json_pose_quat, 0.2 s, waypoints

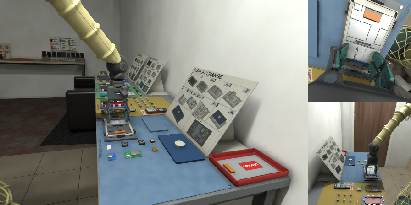R 644 98 42, 0 1 -100, -100 -7 0, 68. Base. Camera 613 -692 354, 23 93 -29, 97 -23 5
{"arm": {"position": [0.644, 0.098, 0.042], "rotation": [0.004, -0.733, 0.680, 0.004], "gripper": 0.068}, "base": [0.000, 0.000, 0.000]}

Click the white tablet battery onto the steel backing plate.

{"arm": {"position": [0.644, 0.098, 0.040], "rotation": [0.005, -0.733, 0.681, 0.004], "gripper": 0.028}}
